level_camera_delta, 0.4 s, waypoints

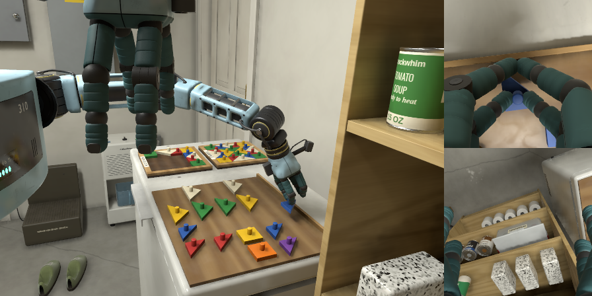R -76 75 306, 0 100 0, -3 0 100, 112, tips 19 -66 131, 19 66 131, -19 66 131, -19 -66 131. L 204 397 791, 41 91 10, 24 0 -97, 0, tips 19 6 131, 19 -7 131, -19 -12 132, -19 12 132. Base. Camera 473, 1 32 95, 100 -2 0

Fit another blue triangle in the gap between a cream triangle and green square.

R500500500500500500500 L400475613499458500500t500498499i500503498m500506498r500493498 B500500500
